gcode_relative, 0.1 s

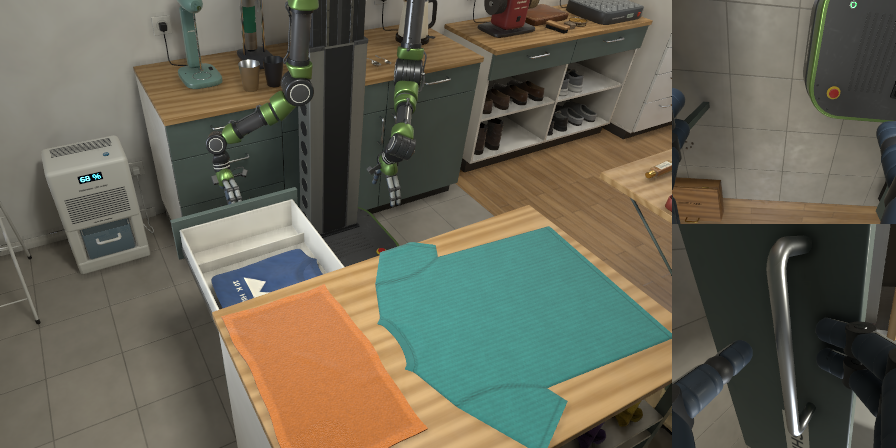R 168 -521 731, 85 0 -53, 53 0 85, 44, tips 0 -31 145, 12 30 147, -12 30 147. L 340 -8 754, 0 0 -100, -100 0 0, 126, tips 0 75 145, 12 -74 147, -12 -74 147. Base. Camera 1715 -939 1901, -69 37 -62, 45 89 2

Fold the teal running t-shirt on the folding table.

T1 G91 G1 X-6.5 Y-0.4 Z3.7 A0.0 B2.1 C0.0 S43.9
